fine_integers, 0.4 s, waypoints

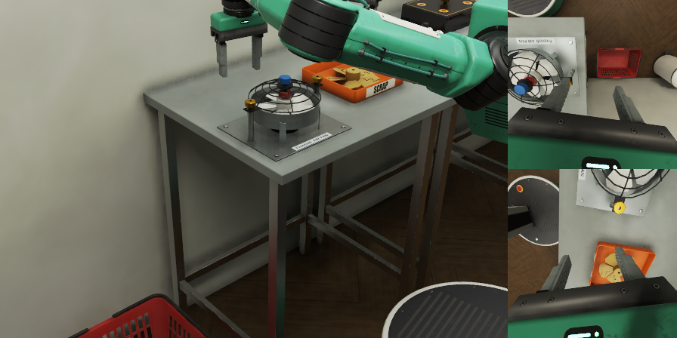R 472 29 231, -1 -1 -100, 99 12 -1, 70. L 551 382 230, 0 0 -100, 40 92 0, 70. Base. Camera -287 1439 789, 52 -68 -52, -80 -60 0
47195,2876,23099,-20883,-23465,112,7040,55069,38162,23049,-6346,-30760,0,6958,0,0,0

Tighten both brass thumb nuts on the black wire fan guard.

done
